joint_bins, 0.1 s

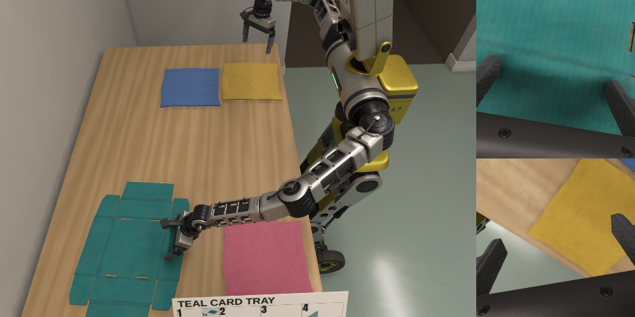R joints 106 92 -84 123 104 -99 -12, 322 -368 282, 12 12 -99, 70 -71 0, 110. L joints 74 35 -103 45 93 -30 5, 672 338 24, 57 -7 -82, -12 -99 -1, 110. Torso joints 436. Base. Camera 484 865 1128, -4 -61 -79, -100 7 0

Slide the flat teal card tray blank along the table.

128 128 128 128 128 128 128 255 127 127 129 127 128 128 127 255 128 128 128 128
